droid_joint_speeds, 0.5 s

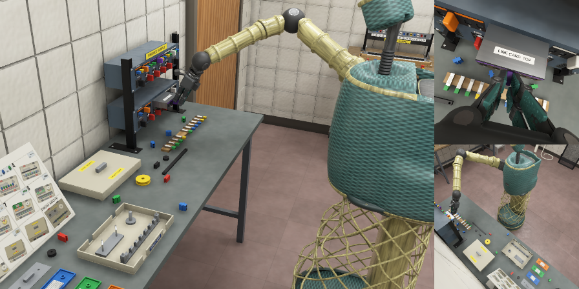R joints 119 31 51 91 -89 -51 58, 927 -155 1057, 47 1 -88, 2 -100 0, 11. Torso joints 670. Base. Camera 83 1638 1851, 30 -83 -46, -93 -35 4

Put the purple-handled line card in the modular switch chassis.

[-0.16, -0.15, 0.08, -0.45, 0.18, -0.01, -0.31, 1.00, 0.001, 0.000, 0.000, 0.000]
